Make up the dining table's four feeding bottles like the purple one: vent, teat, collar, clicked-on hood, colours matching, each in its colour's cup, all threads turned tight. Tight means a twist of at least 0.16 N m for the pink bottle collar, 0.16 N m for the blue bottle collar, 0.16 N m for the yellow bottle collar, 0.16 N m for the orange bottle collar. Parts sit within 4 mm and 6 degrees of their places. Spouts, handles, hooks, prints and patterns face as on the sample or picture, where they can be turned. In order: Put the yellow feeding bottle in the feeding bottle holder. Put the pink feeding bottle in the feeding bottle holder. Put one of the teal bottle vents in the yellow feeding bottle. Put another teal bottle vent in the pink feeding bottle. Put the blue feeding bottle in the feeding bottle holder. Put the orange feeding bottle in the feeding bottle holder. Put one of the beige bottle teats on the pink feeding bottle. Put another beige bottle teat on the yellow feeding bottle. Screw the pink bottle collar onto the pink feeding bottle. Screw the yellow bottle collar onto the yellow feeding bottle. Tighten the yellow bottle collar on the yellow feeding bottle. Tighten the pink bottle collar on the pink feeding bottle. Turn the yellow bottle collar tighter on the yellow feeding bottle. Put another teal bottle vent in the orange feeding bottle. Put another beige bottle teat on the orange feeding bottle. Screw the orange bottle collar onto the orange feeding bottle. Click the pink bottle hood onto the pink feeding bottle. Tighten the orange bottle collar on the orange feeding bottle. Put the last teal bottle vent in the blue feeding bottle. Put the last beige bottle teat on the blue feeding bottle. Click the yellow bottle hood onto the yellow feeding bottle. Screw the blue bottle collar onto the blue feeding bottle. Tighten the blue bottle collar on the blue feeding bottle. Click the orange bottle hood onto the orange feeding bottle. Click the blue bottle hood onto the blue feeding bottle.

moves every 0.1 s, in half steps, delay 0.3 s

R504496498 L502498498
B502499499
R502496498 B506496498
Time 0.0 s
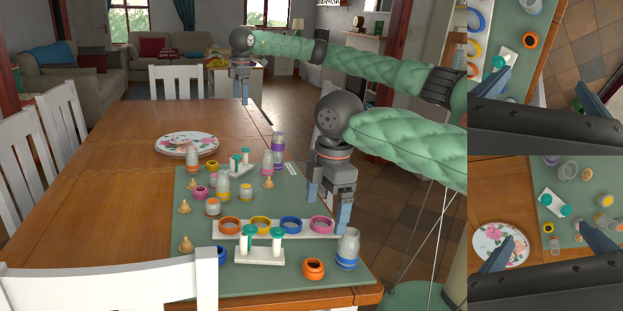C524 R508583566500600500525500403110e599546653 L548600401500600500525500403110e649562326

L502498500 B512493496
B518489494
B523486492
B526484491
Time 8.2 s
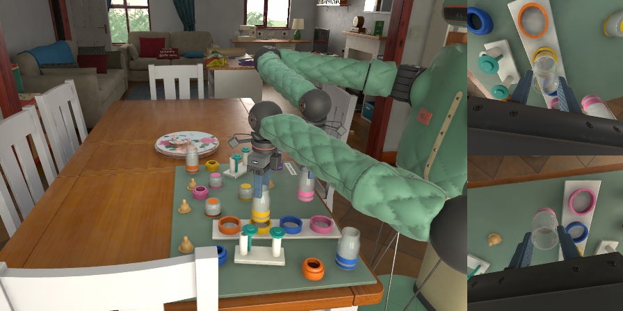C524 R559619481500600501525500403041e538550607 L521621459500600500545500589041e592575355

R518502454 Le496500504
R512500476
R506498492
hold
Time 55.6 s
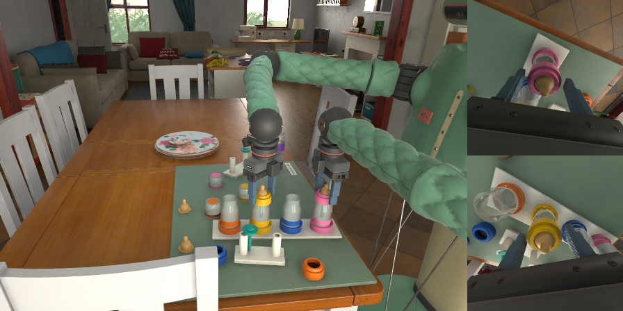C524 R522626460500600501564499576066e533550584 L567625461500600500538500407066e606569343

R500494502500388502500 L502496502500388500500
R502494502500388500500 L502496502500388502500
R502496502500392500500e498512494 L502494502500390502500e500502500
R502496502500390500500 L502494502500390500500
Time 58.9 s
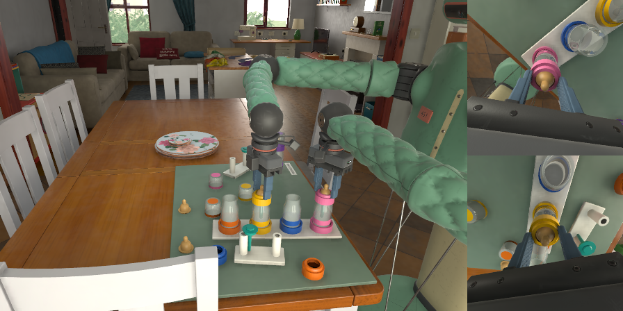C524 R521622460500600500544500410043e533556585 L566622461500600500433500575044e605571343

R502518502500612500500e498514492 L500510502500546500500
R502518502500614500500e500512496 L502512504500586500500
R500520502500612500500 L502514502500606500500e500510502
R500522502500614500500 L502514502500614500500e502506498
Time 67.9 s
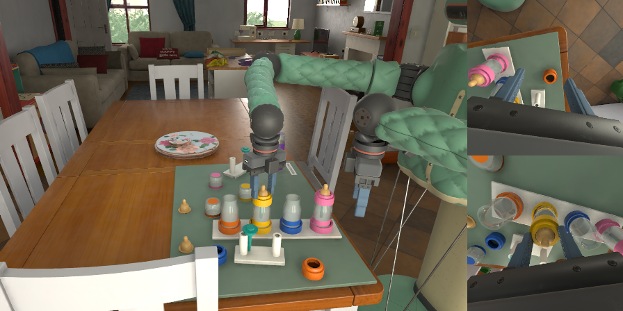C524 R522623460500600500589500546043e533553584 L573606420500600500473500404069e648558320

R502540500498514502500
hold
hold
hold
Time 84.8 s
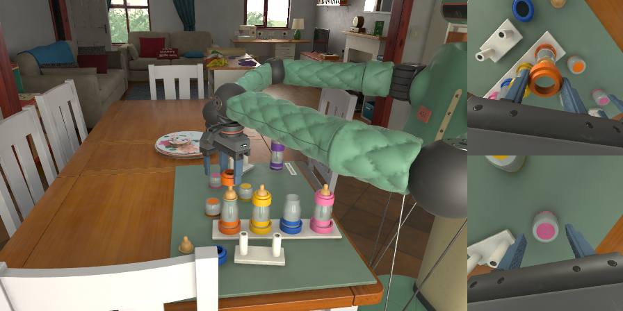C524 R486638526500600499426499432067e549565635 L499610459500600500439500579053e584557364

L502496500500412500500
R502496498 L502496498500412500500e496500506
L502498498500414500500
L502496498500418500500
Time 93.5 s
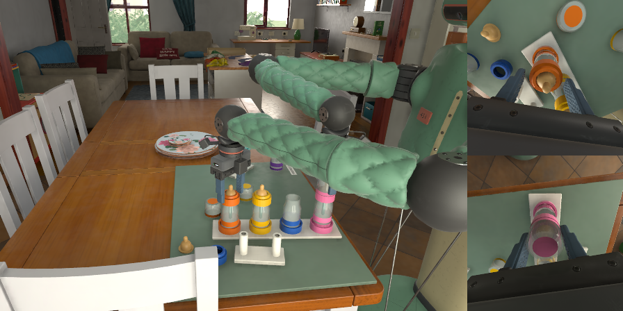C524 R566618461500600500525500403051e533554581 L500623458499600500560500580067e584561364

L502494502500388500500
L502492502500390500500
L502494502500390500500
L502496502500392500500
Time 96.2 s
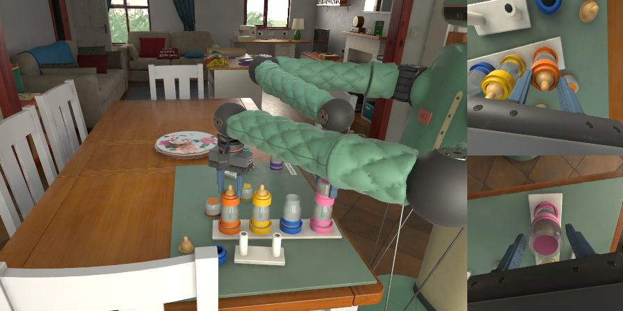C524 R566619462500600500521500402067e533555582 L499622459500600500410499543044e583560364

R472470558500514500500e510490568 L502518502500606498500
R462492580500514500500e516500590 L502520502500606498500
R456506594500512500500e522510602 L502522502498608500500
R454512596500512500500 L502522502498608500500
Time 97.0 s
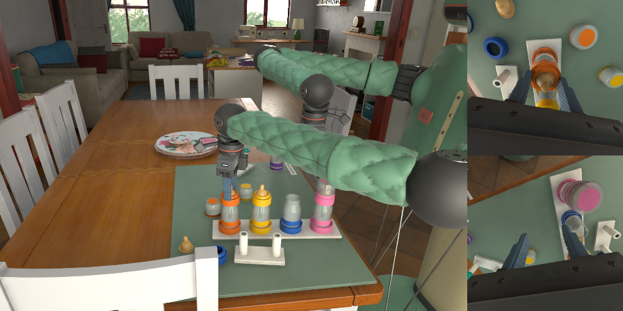C524 R556608483500600499501499400055e538549607 L499622459499600500535500594044e583562365

R454520592500514500500 L502530500500606500500e492520508
R454520594500514500500 L502530500500608500500e494520506
R452522594502514500500 L502532498500608500500e494520506
R452520594502514500500 L502534498500608500500e496520504
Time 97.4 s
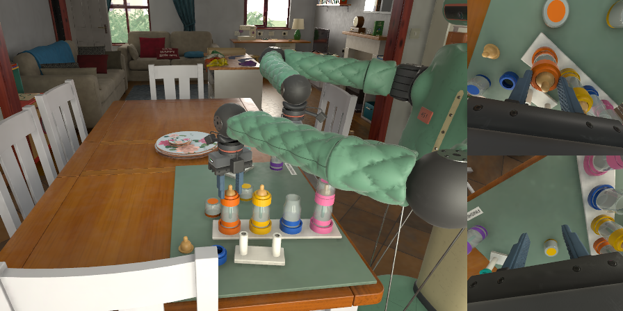C524 R547612501500600500493500400055e547553630 L499622459500600500587500550044e583562365

R454520592500512500500 L502536500500606500500
R454520594500512500500 L502538500500608500500
R454520592500514500500e550510558 L502538500502608500500
R452520592502514500500 L502538498502610500500
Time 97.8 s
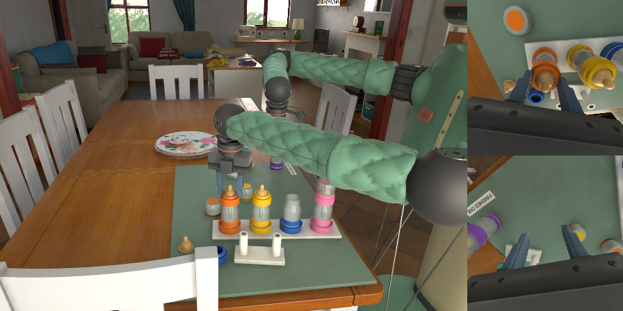C524 R535617524500600500481500402055e558557648 L499623459500600500594500465044e583561365

R454518590502512502500 L504538498502608500500e496518502
R454518590500514502500 L506538498500610500500
R460516580500514500500 L506538498500612500500
R468514564502514500500 L504538500500608498500
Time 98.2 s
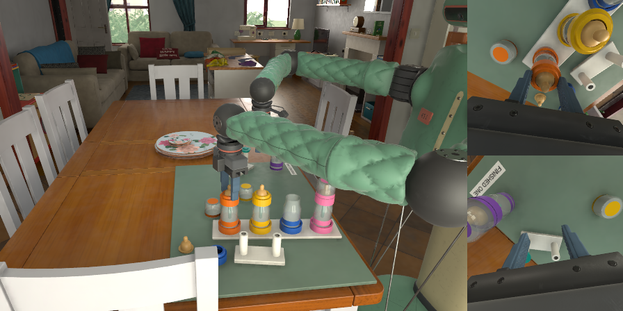C524 R525622545501600499472499404055e570560662 L499623459500600500541500409044e583562365

R478506540502512500500 L504538498500580498500
R488502524500512500500 L506538498500554498500
R496500508500508502500 L506538498500534498500
L506538498500522498500
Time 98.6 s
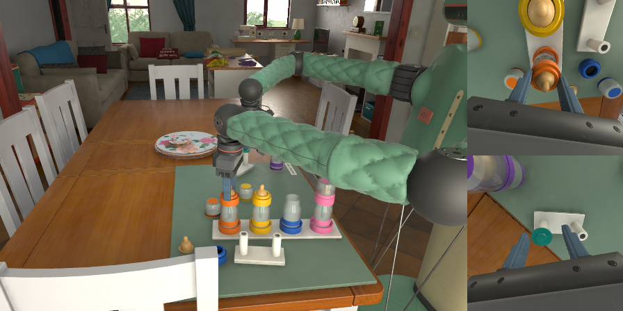C524 R516627562500600499462499407055e579562671 L499623459499600500466500406044e583562365

hold
hold
L506538500
hold
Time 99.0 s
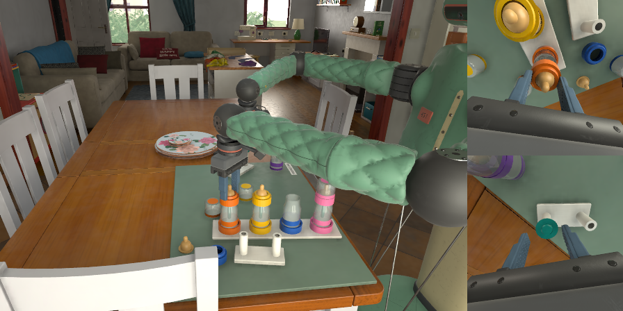C524 R514627566500600499457499410055e581562672 L499623459500600500444500417044e583562365

R502496496
R502496494
hold
R500498498
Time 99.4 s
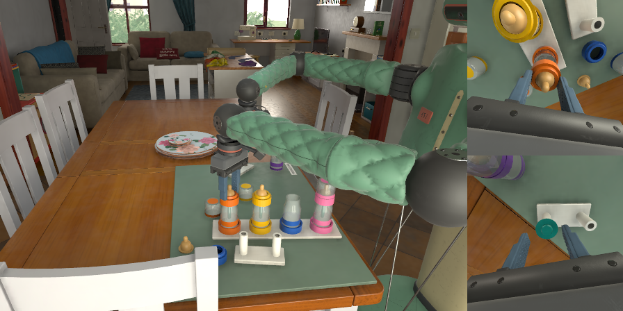C524 R514627566500600499457499410055e581562672 L499623459500600500442499419044e583562365

hold
hold
R502508498502500502500 L506518498500502498525
R500516496504500504500 L506500498
R502518496504500504500 L506498500
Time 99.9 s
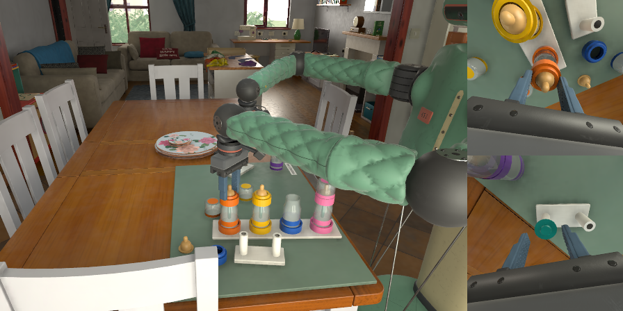C524 R514627565500600499457499410055e580562672 L499623459500600500441499419044e583562365

R504514498 L506496500502498500500
R506508500 L506486498500486502500
R506504500500500500482 L506476498500472502500
L504456500500466500500e494480508
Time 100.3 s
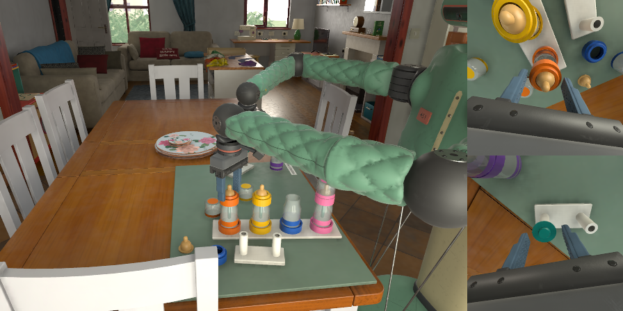C524 R513630565498600501457500410055e580563672 L499623459500600500441500420059e583562365

L498440496500464500477
L482438486500464500500
R502502500 L466458472500464500500
L442476456500464500500
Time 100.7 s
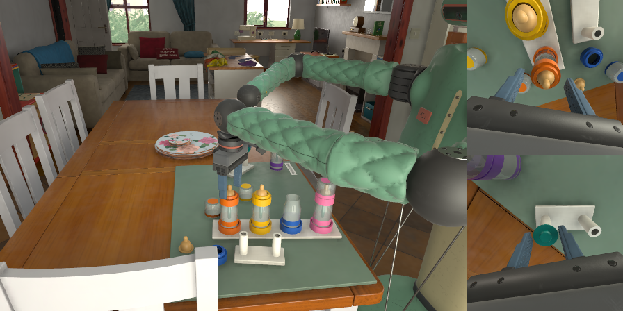C524 R514633565498600502457501410040e580563672 L499618459500600500455500411069e584559364

L430506446500466500500
R502492498500494500500 L434542450500466500500
R502482498500490500500 L442572456500464502500
R502462498500488500500 L452588462500464502500
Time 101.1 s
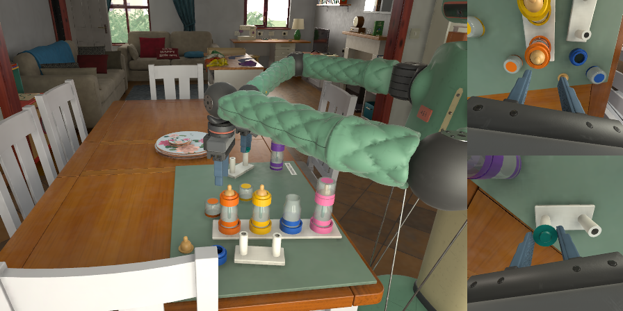C524 R514633565498600502457501410039e580563672 L491609454500600500481500402046e583554366

R502442498500486502500 L456592464500464502500
R504422496500486500500 L462584470500466502500
R506412490502486500500 L468570474500466502500e482538528
R510426470500486500500e476478478 L478548482500464500500
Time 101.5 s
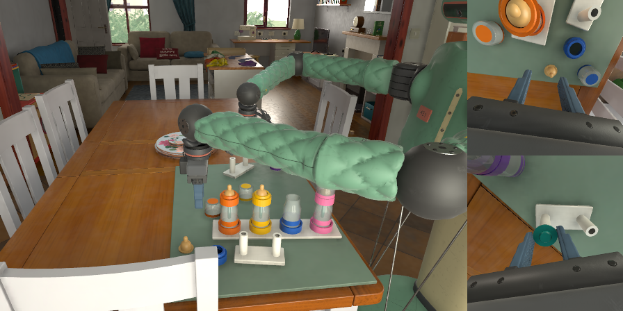C524 R514629565498600502462501407039e580562672 L478622444501600500507500400046e580561368

R518452446500486500500 L488526488500466500500
R524472422500488498500 L496508494500480502500
R530486404500488498500 L500500496500494502500
R532492398500486500500e432492428
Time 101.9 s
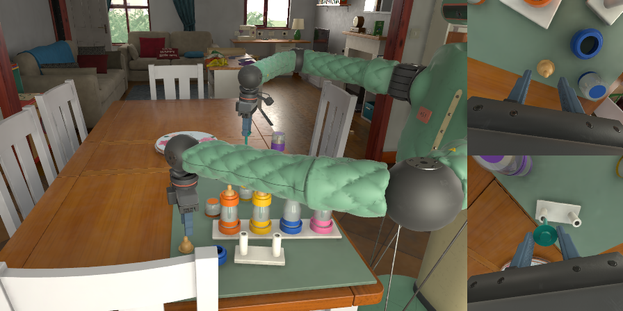C524 R514615563497600502471501404039e579557671 L471637439500600500530500404046e578568372

R532490396500486500500e432490424
R532490396500488500500e434494422 L504496500
R532492396500488498500e434498414
R532490396500486498500e438494414
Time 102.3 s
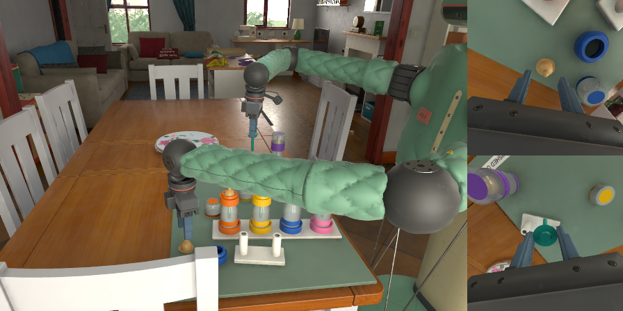C524 R520610543498600501482501402039e568554660 L470639438500600500541500409046e578569372

R532488394498486500500
R532490396498486500500
R532490398500486498500
R532490396500486498500e450496400
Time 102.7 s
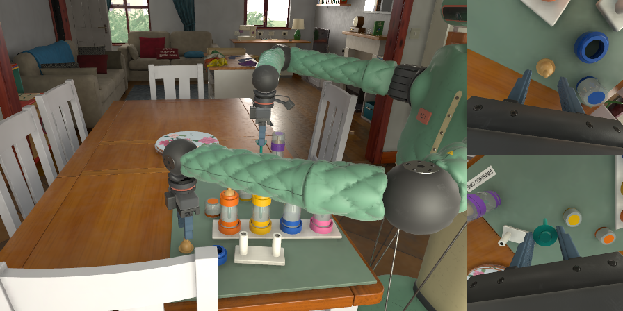C524 R526608521499600502492501400039e555551643 L470639438500600500541500409046e578569372

R532490398498488500500e456498398
R534490398498488500500e460502398
R534492396498486500500e464500396
R530492398498486500500
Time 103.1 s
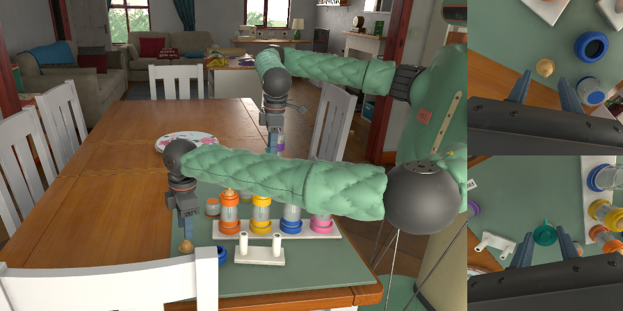C524 R532606499500600501502501400039e544550624 L470639438500600500541500409046e578569372

R530492402500488500500
R528498414500488500500
R522504432498486500500
R516504456498486500500
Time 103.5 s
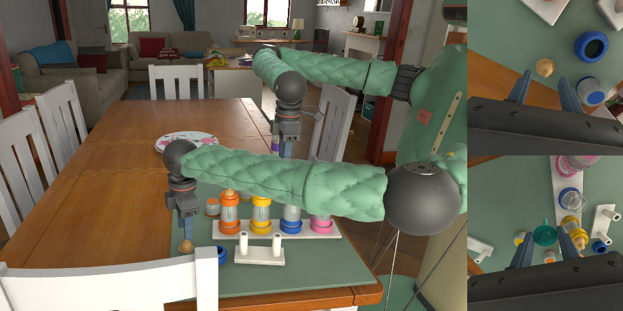C524 R539605477500600500512500401039e537548602 L470639438500600500541500409046e578569372

R510502476498488500500
R504498492498492500500
R502498500
R502498502500500500500
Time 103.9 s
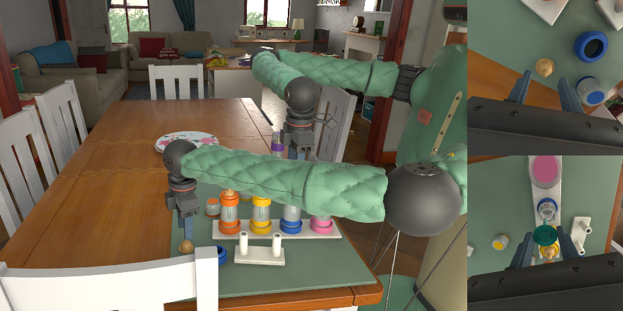C524 R543606462500600500520500402039e534548587 L470639438500600500541500409046e578569372

hold
R502496502
hold
R502496506
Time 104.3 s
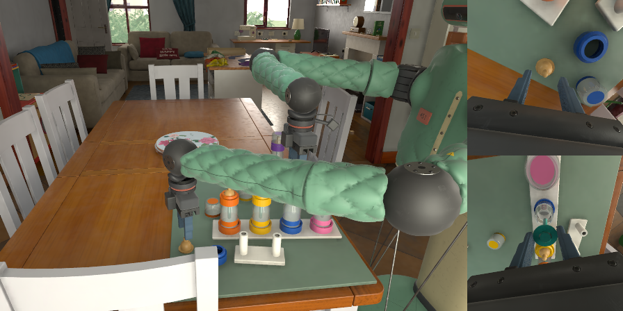C524 R544606460500600500525500403039e533549585 L470639438500600500541500409046e578569372

R502496508
hold
hold
hold
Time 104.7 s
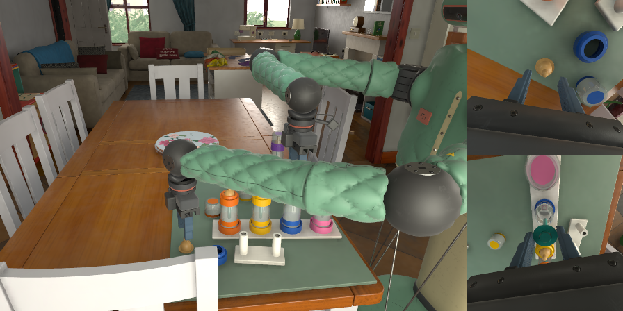C524 R544606460500600500525500403039e533549585 L470639438500600500541500409046e578569372

R502516502
R504536504
R504546504e496530498
R502544502e498526494 L502498502
R502542502 L500512502e486516520
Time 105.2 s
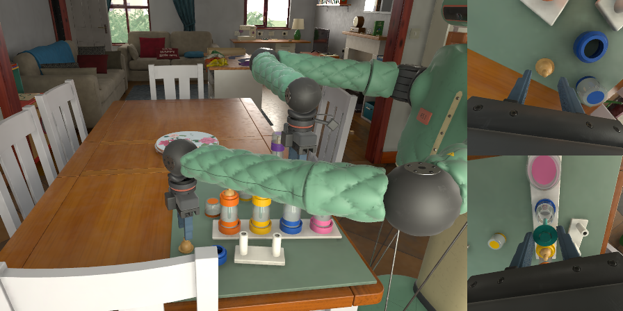C524 R544606461500600500525500403039e533550586 L470639438500600500541500409046e578569372

R502538502 L502530502
R500526502 L500528502
R502526502 L502536502
R502516502 L502530502
